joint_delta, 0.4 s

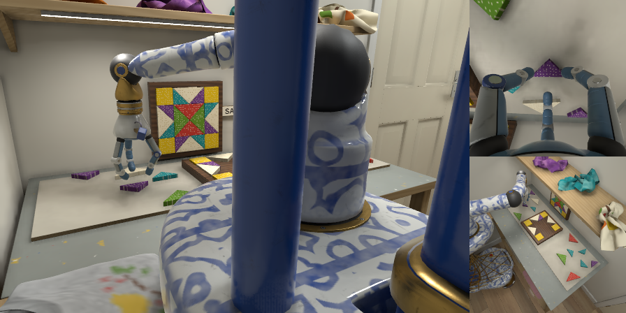R joints 27 81 78 89 -81 79 -4, 565 134 62, 0 -1 -100, 44 90 0, 51, tips 0 -33 146, 29 17 147, -29 16 146. Torso joints 545. Base. Camera -238 275 339, 84 -45 -29, -47 -88 2

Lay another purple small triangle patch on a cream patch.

R498502498501499496502499t500500500i500500500m500500500 B500500500
